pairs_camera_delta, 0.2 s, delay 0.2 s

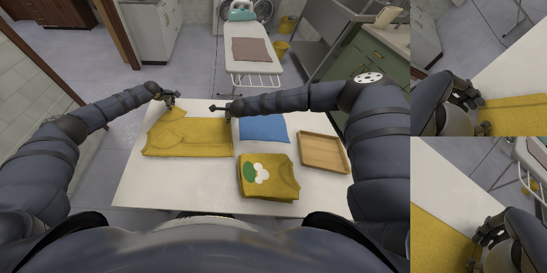R 121 -97 740, 0 52 86, 5 -85 52, 25, tips 16 29 124, 21 68 125, 4 70 125, -12 69 122, -28 71 109. L -194 -175 790, 0 54 84, -14 84 -53, 25, tips 16 -30 123, 21 -69 125, 4 -71 124, -13 -72 122, -28 -74 109. Base. Head 0 57. Camera 592, 0 -54 -84

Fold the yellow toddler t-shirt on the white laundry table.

R: position x=+0 y=+4 z=+6 rotation rx=+0.1 ry=+0.0 rz=+0.0 grip=+4 thumb thumb_x=-1 thumb_y=-4 thumb_z=+1 index index_x=+0 index_y=+1 index_z=+0 middle middle_x=+0 middle_y=-1 middle_z=+1 ring ring_x=+0 ring_y=+0 ring_z=+0 little little_x=+0 little_y=+0 little_z=+0 | L: position x=+0 y=+4 z=+6 rotation rx=+0.1 ry=-0.1 rz=+0.0 grip=+9 thumb thumb_x=-1 thumb_y=+8 thumb_z=+1 index index_x=+0 index_y=-3 index_z=+1 middle middle_x=+0 middle_y=+0 middle_z=+0 ring ring_x=+0 ring_y=+0 ring_z=+0 little little_x=+0 little_y=+0 little_z=+0 | base forward=+0 left=+0 turn_left=+0.0 | head pan=-0.1 tilt=+0.0
